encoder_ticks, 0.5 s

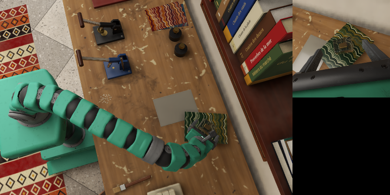R joints 24 24 10 8 41 23 87, 761 -317 148, 59 41 -70, 58 -82 1, 104. Torso joints 370. Camera 450 -434 1300, 8 28 -96, 96 -27 0
2326,2318,2163,2143,2520,2313,3039,104,370

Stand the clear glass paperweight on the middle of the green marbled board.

2332,2313,2164,2141,2508,2321,3050,104,370
